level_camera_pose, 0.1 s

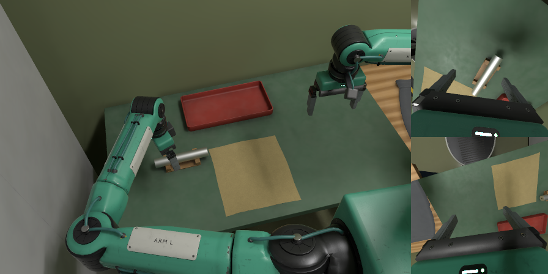R 294 774 679, 0 100 0, -99 0 -14, 110. L -179 937 658, 11 99 0, -49 6 87, 110. Base. Camera 1050, -5 79 61, 100 7 0
R573694420500600500401500486110 L455734414511599500451506587110 B500500500

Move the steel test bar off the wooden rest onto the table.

L459734421506600500465502594110
